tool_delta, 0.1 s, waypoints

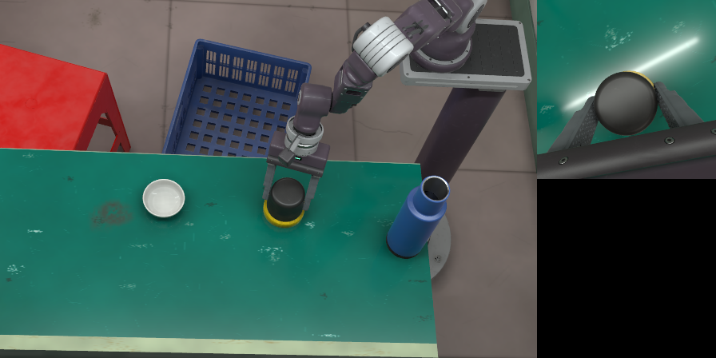R 182 1597 762, -8 94 -33, -97 0 25, 72. Camera 1658, 8 89 45, 100 -9 0

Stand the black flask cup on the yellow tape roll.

R500499500500501500538
